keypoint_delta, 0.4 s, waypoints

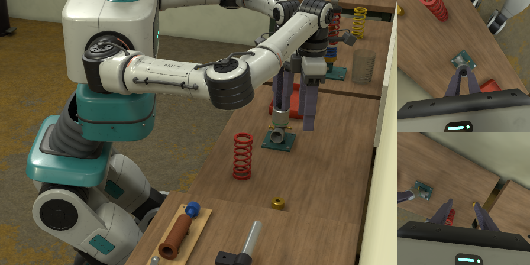R 257 732 1389, 0 100 0, 0 0 -100, 69. L 230 811 1622, 0 100 0, -67 0 74, 19. Base. Camera 932, 0 49 87, 100 0 0

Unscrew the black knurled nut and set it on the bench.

R500500500 L500499500506500470494500531
